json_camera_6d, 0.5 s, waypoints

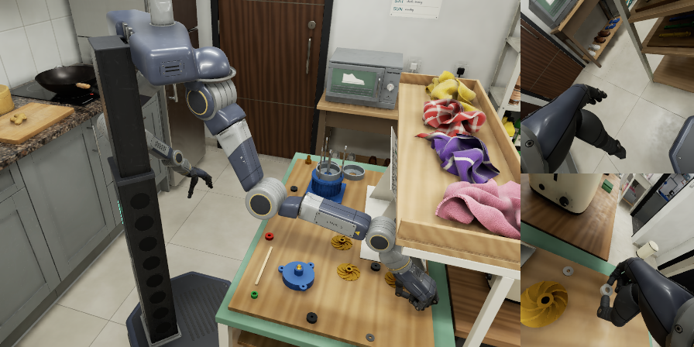R 402 338 1003, 2 82 57, 88 26 -41, 10, tips 17 28 106, 18 63 108, 6 44 68, -10 41 61, -22 40 55. L -271 78 1723, -2 85 53, -71 36 -60, 96, tips 15 12 123, 21 -106 124, 4 -106 125, -13 -107 122, -28 -104 102. Base. Camera 1655, 2 -85 -53
{"right": {"position": [0.402, 0.338, 1.003], "rotation": [0.484, -0.506, 0.714, 0.875, 0.264, -0.406], "gripper": 0.010, "thumb": [0.017, 0.028, 0.106], "index": [0.018, 0.063, 0.108], "middle": [0.006, 0.044, 0.068], "ring": [-0.010, 0.041, 0.061], "little": [-0.022, 0.040, 0.055]}, "left": {"position": [-0.271, 0.078, 1.723], "rotation": [0.704, 0.388, -0.595, -0.710, 0.363, -0.604], "gripper": 0.096, "thumb": [0.015, 0.012, 0.123], "index": [0.021, -0.106, 0.124], "middle": [0.004, -0.106, 0.125], "ring": [-0.013, -0.107, 0.122], "little": [-0.028, -0.104, 0.102]}, "base": [0.000, 0.000, 0.000]}

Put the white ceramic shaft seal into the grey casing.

{"right": {"position": [0.308, 0.195, 1.101], "rotation": [0.027, -0.580, 0.814, 0.999, 0.030, -0.012], "gripper": 0.007, "thumb": [0.017, 0.030, 0.106], "index": [0.018, 0.061, 0.107], "middle": [0.006, 0.044, 0.068], "ring": [-0.010, 0.041, 0.061], "little": [-0.021, 0.040, 0.055]}, "left": {"position": [-0.271, 0.078, 1.724], "rotation": [0.704, 0.387, -0.596, -0.710, 0.363, -0.604], "gripper": 0.096, "thumb": [0.015, 0.012, 0.123], "index": [0.021, -0.106, 0.124], "middle": [0.004, -0.106, 0.125], "ring": [-0.013, -0.107, 0.122], "little": [-0.028, -0.104, 0.102]}, "base": [0.000, 0.000, 0.000]}
